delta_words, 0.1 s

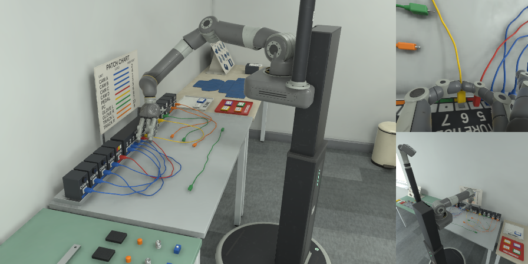R -225 774 1724, 4 98 -21, -20 -20 -96, 0, tips 0 -13 158, 30 118 162, 0 8 161, -30 117 162. Base. Camera 820, 0 40 92, 100 -1 0

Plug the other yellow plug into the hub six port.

R left 5 up 4 tipaway 4 tipleft 4 open 1t500502499i500500500m500496498r500500500 B500500500
